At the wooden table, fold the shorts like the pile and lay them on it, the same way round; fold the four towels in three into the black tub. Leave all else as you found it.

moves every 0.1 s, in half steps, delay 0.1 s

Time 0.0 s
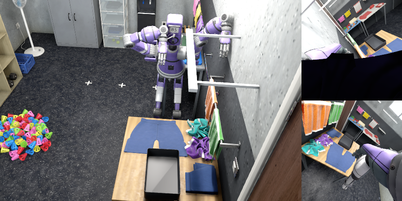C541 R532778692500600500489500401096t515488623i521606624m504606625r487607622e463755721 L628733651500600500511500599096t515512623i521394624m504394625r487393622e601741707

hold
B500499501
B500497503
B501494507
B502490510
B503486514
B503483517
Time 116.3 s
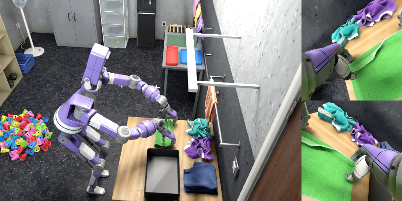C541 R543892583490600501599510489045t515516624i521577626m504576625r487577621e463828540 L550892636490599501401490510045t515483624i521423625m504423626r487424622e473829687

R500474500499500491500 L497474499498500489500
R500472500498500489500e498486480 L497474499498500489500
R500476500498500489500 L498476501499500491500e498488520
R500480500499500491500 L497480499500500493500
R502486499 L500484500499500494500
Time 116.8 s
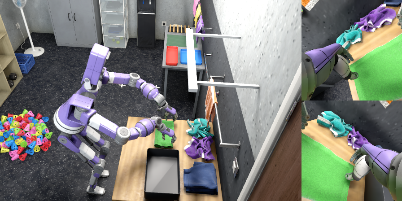C541 R543885583499600500599501489044t515517624i521577626m504577625r487577621e463825536 L550885636499600500401499510044t515483624i521423625m504423626r487423622e473826692

hold
hold
hold
hold
R500506500 L499506498
R501514502 L500514500
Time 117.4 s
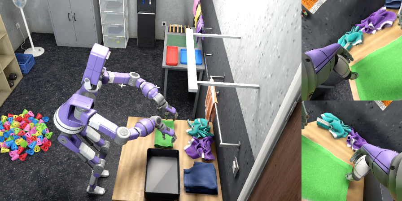C541 R544885583500600500599500489044t515517624i521577626m504577625r487577621e463825536 L550885636500600500401500511044t515483624i521423625m504423626r487423622e472827692

R501524502 L500524500
R501528502 L500528500
R501534502 L501532497
R501536502 L501536497
R502534503 L500536500
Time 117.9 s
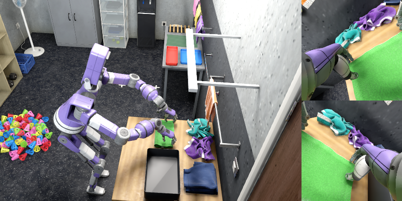C541 R544893583500600500599500489044t515517624i521577626m504577625r487577621e462829538 L550893636500600500401500511044t515483624i521423625m504423626r487423622e472830690

R501530502 L500530500
R501524502 L500526500
R500520500 L501518497
L500514500i501500500
R500512500
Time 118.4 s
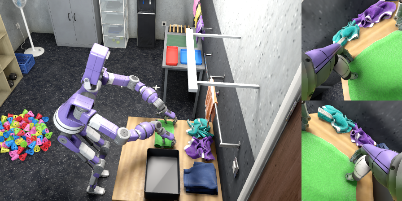C541 R544897584500600500599500489044t514517624i521576625m504576625r487576621e462831540 L550897635500600499401500511044t514483624i521424625m504424625r487423622e471833688

Rt501501500
Rm500501501
Rt501503500i500497500m500498501r500498500 Lt501497500i500502500m500503500r500503500
R498512501t501505500i500495500m500496501r500495500 L498512501t501495500i500504500m500505500r500506500
R496512500m500496500 L497512502i500504500m500505500
R494512501i500495500m500495500r500495500 L495512503i500504500m500505500r500506500
R494512501t501505500i500495500m500495500r500495500 L495512503t501495500i500504500m500505500r500506500
R493512500i500495500 L495512503i500504500m500505500r500506500
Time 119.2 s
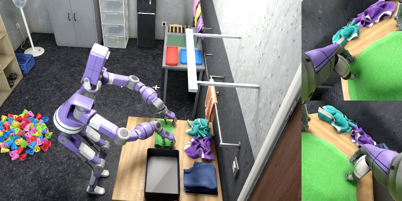C541 R544897584500600500599500489036t514519624i521571626m504571625r487571621e462831540 L549897635500600499401500511037t514480624i521428625m504429625r487430622e471833689

R493512500t501504500i500494500m500495500r500495500 L495512503t501496500i500504500m500505500r500506500
R493512500t501505500i500494500m500495500r500495500 L495512503t501496500i500504500m500505500r500506500
R493512500i500494499 L495512503t501496500i500504500m500505500r500506500
R493512500t501505500i500493499m500496500r500495500 L495512503t501496500i500505500m500506500r500506500
R493512500t501505500m500496500r500495500 L492512502t501496500i500505500m500506499r500506500
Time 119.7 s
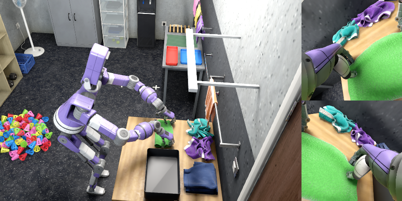C541 R542897584500600500599500489025t514524624i521565625m504565625r487564621e461832539 L548897636500600499401500511027t514476624i521433625m504436626r487440622e471833690

R493512500t501505500i500495500m500496500r500495500 L492512502t501496500i500505500m500506499r500506500
R493512500t501505500i500495500m500496500r500495500 Lt501496501i500505500m500506500r500506499
R493512500t501505500i500495500m500496500r500495500 L493512504t501496501i500506500r500506499
R493514500t501506500i500493499m500496500r500495500 Lt501495500i500507499m500506499r500506500
R493514500t501506500i500492499m500495500r501494500 L493514504t501493500i499508499m500508499r501505500
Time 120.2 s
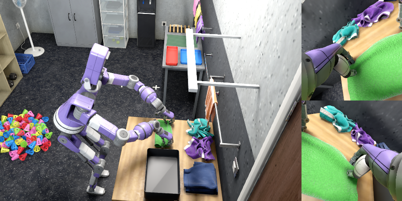C541 R541897584500600500599500489017t514528625i521560626m504560625r487557622e461832538 L547897636501600499401501511018t514472625i522437626m504441627r487448622e470833691

R490514499t501502500i500497499m500495500r501494500 L490514503t501497500i499503499r501504500
Rm500494500r500494499 Lt501496499i499504499m500503498r500499499
Rm500494499r500494499 Lt502481495i499513496m500508496r500500499
Rt502517496i499488497m500496498r500499499 Lt504468488i499521493m500512494
Rt503530489i499481493m500493495 Lt506460482i499526490m501515493
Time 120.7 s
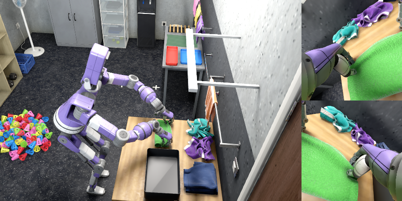C541 R541897584501600500599499489014t515528625i521559626m504556626r487550622e460832538 L546897636501600499401501511014t514470625i521439626m504444627r487450622e470833692

Rt505540482i498476489m501490494
Rt505539482i498477490m501489495r500499500 Lt506462482
Ri497479490 Lt506462482i502523490
Rr500497500 Lm500514493r500502500
R498510497t506538482i499478490m500490496e501496497 L499508505t506461482
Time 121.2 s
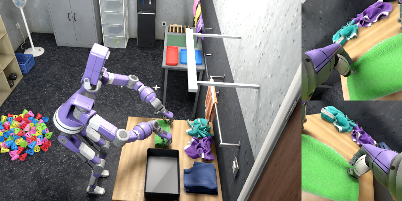C541 R540897585500600501599500489007t513532624i521554625m505555625r487552622e460832538 L546897636501600499401501511009t514468624i520443626m506445626r487450622e470833692

R496502498r501497499 L497502502r500503499e502492503
R494492497t506539482m500489495 L495492503
R491482496i499477490r501496499 L492480502i497523490m499515493
R492472498m500488495 L490470503
R493462500t507539482i499477489 L492462502r501502500
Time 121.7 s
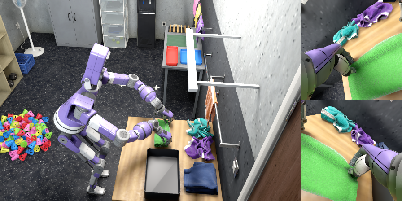C541 R539894584500600500599500489005t512533624i520553626m504555625r487550622e460830535 L545894636500600500401500511008t514467624i522444626m504445627r487451622e470831694

R491462501t507540481r500497499 L492464502t506461481i497523489m502516492
R490466499i498477489m501488495 L492468502
R493474500m502488494 L494472501
R496478500t507541481 L496478500
R497486499i497477489m502488494 L496486500
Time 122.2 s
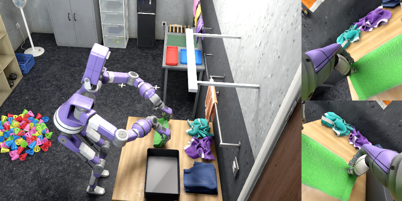C541 R537885585500600500599500489005t513532625i521552626m504553626r487549622e460826532 L543885636500600500401500510007t515467625i522444626m507446627r488453622e470828697

hold
R500500500t506542480
Ri496476488m500487493
hold
R498500501 L500500500
R494490501499498498500 L496492500
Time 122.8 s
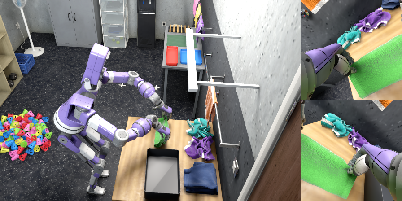C541 R536884585500600500599500489004t514533625i522552626m505553626r487549622e460826532 L542884636500600500401500511007t515467625i522444626m507446627r488453622e470827698

R488480500 L489480502501500497500
R481466499501500497500e495482480 L480466502
R477456500500500496500e493478476 L475456501501500497500
R473450497500500496500e492478475 L473450497500498496500
R472448496500498496500 L472446496499498494500e496476521
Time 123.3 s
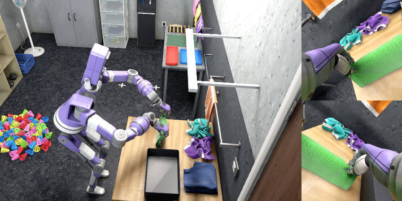C541 R532874585503600500599497490004t514533625i522552626m505554626r487549622e459822527 L537874636503600500401503510007t515467625i522444626m507446627r488453622e468824702

R473448493500498496500 L469448495500500496500m498515492
R474448492500500496500 L473448493500500496500
R473454490500500496500 L473454490
R476454486500500496500 L474454487500500496500
R476454479498498497500 L475454480500500496500
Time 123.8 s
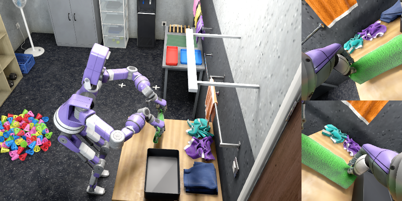C541 R525861582508600500599492490004t514533625i522552626m505554626r487549622e455817520 L530861634508600499401508510007t515467625i522444626m506446627r488453622e468819705

R477456472498498497500 L475456473500500496500
R478456462500500496500 L474456464500500496500
R479460459500500496500e469474463 L477458460t505461481e518480476
R479462457 L478462458501498497500e521480472
R482466457499498498500 L480466458500498496500
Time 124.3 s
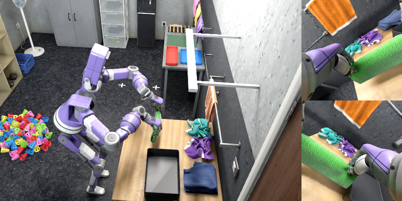C541 R519849573512599499599488491004t514533625i522552626m505554626r487549622e448811511 L524849625512599499401512509007t515467625i522444626m506445627r488453622e472815700

R486476464501498497500 L483476463
R490478471 L488478472499500498500
R494488485499500498500 L494490485
R499496494 L497496495
R500500500
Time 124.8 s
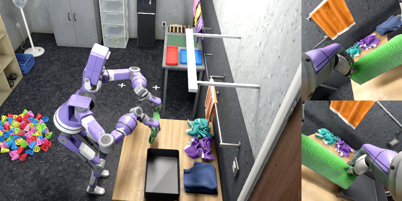C541 R517845567514599499599486491004t514533625i522552626m505554626r487549622e443809507 L521845619513599499401514508007t515467625i522444626m506445627r488453622e475814695

hold
hold
hold
hold
hold
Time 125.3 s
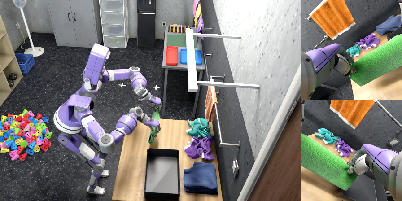C541 R517845567514599499599486491004t514533625i522552626m505554626r487549622e443809507 L521845619513599498401514509007t515467625i522444626m506445627r488453622e474814695

hold
hold
hold
hold
hold
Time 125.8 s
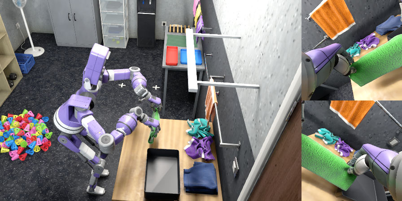C541 R517845567514599499599486491004t514533625i522552626m505554626r487549622e443809507 L521845619513599498401514509007t515467625i522444626m506445627r488453622e474814695

hold
B500497500
B500493500
B501489500
B501485500
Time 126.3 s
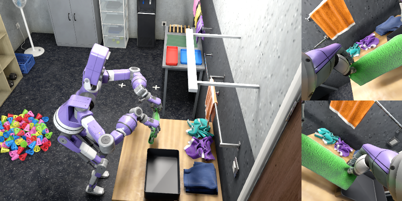C541 R516845564514599499599486491004t514533625i522552626m505554626r487549622e443809504 L521845616513599498401514509007t515467625i522444626m506445627r488453622e474814693

B501481500
B501477500
B501474500
B501471500
B501468500
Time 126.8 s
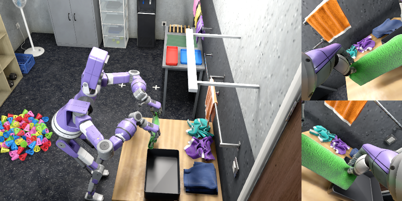C541 R516845552514599499599486491004t514533625i522552626m505554626r487549622e442809492 L520845604513599498401514509007t515467625i522444626m506445627r488453622e474814680

B501466500
B502464500
B502462500
B502462500
B502461500
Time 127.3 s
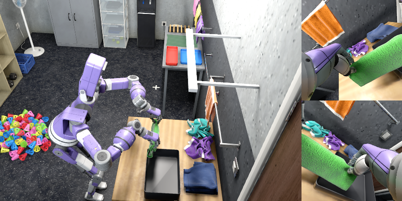C541 R515845532514599499599486491004t514533625i522552626m505554626r487549622e441809472 L519845584513599499401513509007t515467625i522444626m506445627r488453622e473814661

B502461500
B501462500
B501464500
B501465500
B502467500
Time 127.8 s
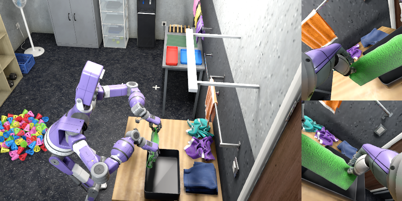C541 R514845512514599499599486491004t514533625i522552626m505554626r487549622e440809452 L518845564513599499401514509007t515467625i522444626m506445627r488453622e472814640

B502469500
B501472500
B501475500
B501478500
B501482500
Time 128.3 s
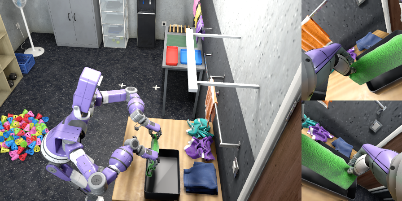C541 R513845497514599499599486491004t514533625i522552626m505554626r487549622e440809438 L518845549514599499401514509007t515467625i522444626m506445627r488453622e471814626

B501486500
B500490500
B500495500
hold
hold
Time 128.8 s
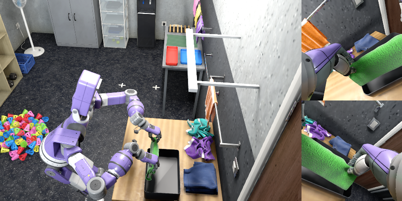C541 R513845493514599499599486491004t514533625i522552626m505554626r487549622e440809433 L517845545513599499401514509007t515467625i522444626m506445627r488453622e471814621

hold
hold
hold
R497508495 L495508496
R495518491501500502500 L493518492501500502500
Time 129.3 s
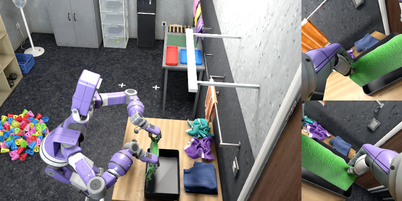C541 R513846493514599499599486491004t514533625i522552626m505554626r487549622e439809433 L517846545514599498401514509007t515467625i522444626m506445627r488453622e471814621

R492530486499498503500 L490530487
R491536484499498503500 L488536484499498503500
R490544483500498504500 L487542482500498504500
R493544483 L489544485500498504500
R495546484500498504500 L492548486
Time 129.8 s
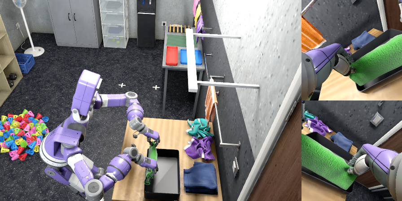C541 R511856489511599499599489492004t514533625i522552626m505554626r487549622e435813430 L514856541510599499401510507007t515467625i522444626m506445627r488453622e472820618

R497544488500498504500 L495546487499498503500
R498546489500498504500 L497546490500498504500e500516488
R500546493 L500544493
R504546495500500504500e502510503 L505544497502500503500
R508544498 L509544499500500504500
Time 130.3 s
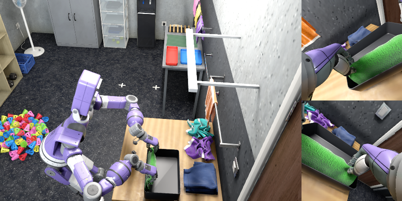C541 R511868486507600499600493493004t514533625i522552626m505554626r487549622e434817430 L514868539507600500400507506007t515467625i522444626m506445627r488453622e471825615

R518542499499500503500 L516544500
R522542499 L522542499499500503500
R529536497501500502500 L531536498
R535530496501498502500 L536530498501498502500
R537530497 L538530498
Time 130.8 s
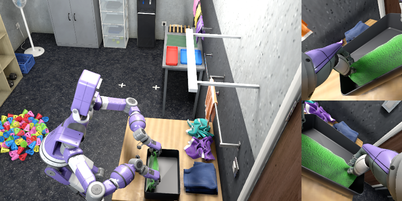C541 R517878486505600500600495494004t514533625i522552626m505554626r487549622e437821434 L520878538505600500400505506007t515467625i522444626m506446627r488453622e470829612

R538530498501500502500 L538530498
R538530498 L537530499499500503500e504502484
R537532497499500503500 L536532498e503502482
R533534497499500503500 L534534499499500503500e502506480
R531534498499500503500 L531536498
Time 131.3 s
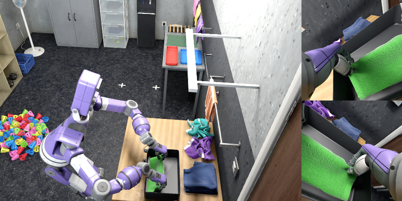C541 R527887485502600500600498494004t514533625i522552626m505554626r487548622e443825440 L530887537502600500400502506007t515467625i522444626m506446627r488453622e471831607

R527534498 L527534498499500503500
R524532498501500502500 L524532498
R520528498501500502500e516504519 L521526500501500502500
R515520498 L515520498
R508508498 L507510500
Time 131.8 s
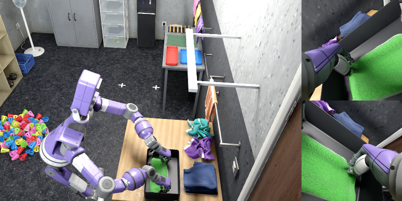C541 R533894485500600500600500494004t514533625i522552626m505554626r487548622e447827446 L536894537500600500400500506007t515467625i522444626m506446627r488453622e471833602

hold
hold
R503504501t505537483i497480491m500490495r500501500 L503504501t504465484i498519491m499512493r500498500
R504504500t503517493i498498498m499503498r500508500 L504504500t502484494i499504497m498498497r499489501
R506504499t501492499i499517500m499519500r498527502 L504502500t501508500i500485500m499483499r499479501
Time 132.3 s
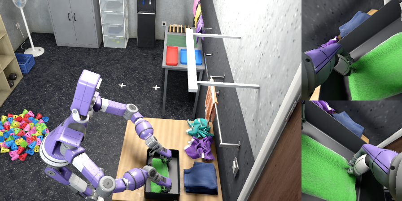C541 R534895485501600500600499494005t513533625i521553626m504555626r487551622e448827446 L537895537500600500400500506009t514467624i521443626m504444627r487450622e471833601

Rt502482500i500523500m500523500r499529501 L507502500t501517500i500484500m500479499r499476500
R506502499t502480500i500521499m501520500r501521499 L507502500t501520500i500481499m501481499r501481499
Rt501483499i500518497m501514499r502507498 L506500499t500517499m500490499r502489499
R505500501t501489498i500512497m500509499 L504500500t500512499i500495500m500497500r501494499
R504500500m500504499 L504500500m500501500r500497500
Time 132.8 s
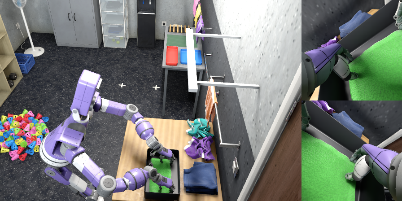C541 R535895485500600500600500494053t515513624i521582624m504582625r488578622e448827447 L538895537500600500400500506052t515487624i521421625m504421625r488423622e471833600

R506500499t500501500i500500501m500501500r500498500 L504500500i500502500
R505500501t500517499i500491501m500496500 L504500500t501500500
R505500501t501531496i500483500m500492500 L504500500t500498500
R504500500t503539489i499478497m500489498 L506500499t500497501
R506502499t502527492m500491499r500498500 L506500499t500496501
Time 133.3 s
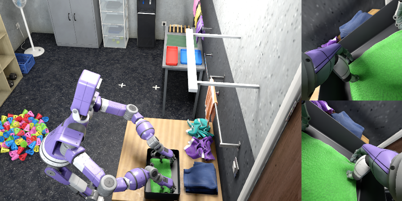C541 R536895485500600500600500494019t516537620i521569624m504575624r488576622e449827448 L540895537500600500400500506052t515489624i521423625m504422625r488422622e472833599

R506502499t501509498i500492499m500493499r500494500 L506502499t500495501
R504502500t500497503i500498501m500496501r500492500 L504502500t500491500i500504500m500502500r500505500
R504500500t500494504i500499501r500493500 L504500500t501483498i500509499m500505499r500506500
R502490499t499494503r500495500 L503488501t501477496i500513498m500508499r500506500
R500478500t499495502r500496500 L502474499t501486497r500506500
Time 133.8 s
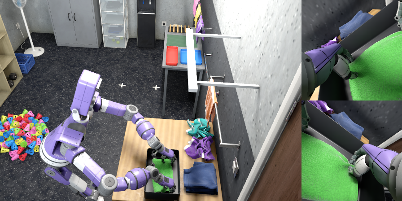C541 R537894485500600500600500494014t516538622i520566625m504569624r488567622e450827449 L541894537500600500400500506029t516473623i521431624m504427624r488428622e472833599

R500460500t499496501i501500500 L500458500t500496500i500505500m500505500r500507500
R500448500t500496501i500501500r500498500 L498448501t499503501m500504500r500507500
R497438499499500498500 L497440502499500498500t499516503i500488502m500494501r500492500e508470518
R495438503500500496500t500487502i500506501m500503501r500508500 L496440505500500496500t499516502i500487501m500491501r500489500e507468524
R494438506500500493500t500483502i500511501m500509501r500514500 L494440510500500493500r500489500
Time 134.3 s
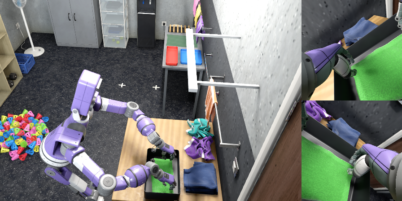C541 R537880485502600500600498494022t515531623i521567625m504569625r488566622e449822445 L540880537502600500400502506037t515479624i521427625m504426625r488426622e474826603

R492446507500500493500r500510500 L493444516500500493500
R492456507499500494500t500492500r500506499e496478489 L495454515499500494500
R495468507 L495470512
R498482504499500498500 L497484506
Rr500501500 L499496503500500500500
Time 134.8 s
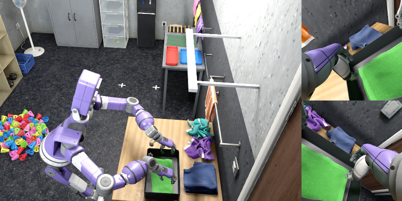C541 R536870487507600499600493494045t515517624i521577626m504578625r488577621e448817442 L539870540507600499400507506046t515484624i521423625m504423625r488422622e474823608

hold
hold
R501496502506500499500 L501496506495500499500
R501490506512502497500 L502490515487500498500
R502484511520502495500 L503484526478498499500
R501480513525502495500 L505480532473496497500
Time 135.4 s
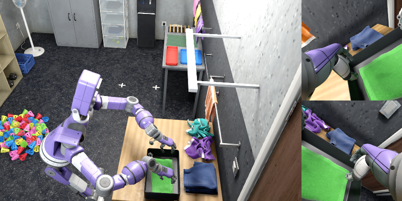C541 R536869487508600505599492492045t515517624i521577626m504578625r488578621e446818441 L539869542508599493400508505046t515484624i521423625m504423625r488422622e472823614

R501478513529504495500 L506476538467496496500
R504476514533506492500 L506476538465496495500
R503478517533504492500 L507476540465496495500
R503480517533504492500 L505478541466496497500e467504559
R503480517530504492500 L504480539466496497500e467502554
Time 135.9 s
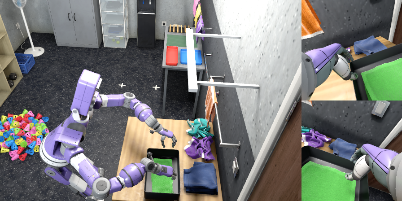C541 R537862492515594532598489486045t515516624i521577626m504578625r488578621e442820438 L541862551512593464401512498046t515484624i521423625m504423625r488422622e464826630

R503480517531504494500 L507480540466496497500
R503480517533504492500 L507480540465496495500
R503482517533504492500e486508492 L506484543465496495500
R501482518531504494500 L505486541465496495500
R502482520531504494500 L507486540465496495500
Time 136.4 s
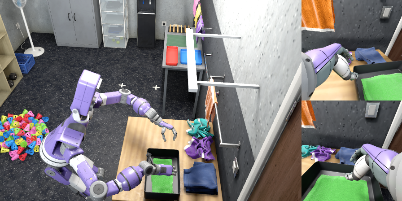C541 R538857498523580556597487479045t515516624i521577626m504578625r488578621e439823436 L543856561517576438401514490046t515484624i521423625m504423625r488422622e454827641

R502486520533504492500 L507488540466496497500
R504486519533504492500 L507488540466496497500
R504486519533504492500 L505490541465496495500
R502486520530504492500 L504490539465498495500
R502490520528504493500 L505492536468498498500
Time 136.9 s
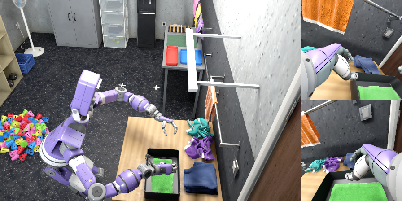C541 R539852504530558576595488472045t515516624i521577626m504578625r488578621e436829436 L545852570522552418402514483046t515484624i521423625m504423625r488422622e447828648

R502490520525504495500 L508492533473496497500e486506508
R504492519525504495500 L508492530473496497500e476548495
R504490519528504493500 L506494531468496498500e469578483
R503490521531504494500 L506494538465496495500e467588471
R504488523533504492500 L505494541465496495500e471584462
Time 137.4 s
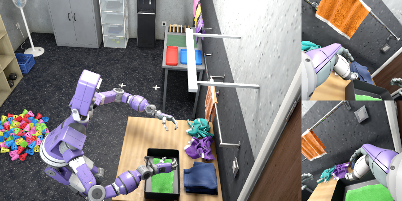C541 R540848509535536586593490466045t515516624i521577626m504578625r488578621e435839440 L547849579526527407404510476046t515484624i521423625m504423625r488422622e441840646

R505490525532504491500 L505492541465496495500
R505492525531506494500 L507494540465496495500
R502490524531506494500 L509494539465496495500
R503492526533504492500 L507496540465496495500
R505492525532504491500 L507496540466496494500
